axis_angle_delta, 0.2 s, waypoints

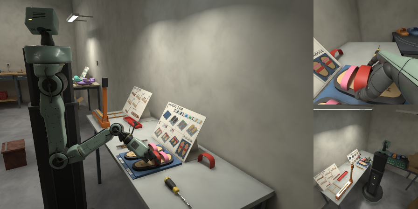R 297 454 53, 0 66 -75, 100 0 0, 59, tips 20 4 149, 19 110 150, 8 54 76, -14 52 67. Base. Camera 1203 -54 644, -84 48 -26, 50 87 1

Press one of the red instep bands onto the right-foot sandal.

position: 0.0 0.0 0.0; rotation: -1.00 0.05 0.00 0.7; gripper: 6.5; thumb: 0.0 -0.4 0.0; index: 0.0 0.4 0.0; middle: 0.0 -0.1 0.0; ring: 0.0 -0.1 0.0
base: 0.0 0.0 0.0
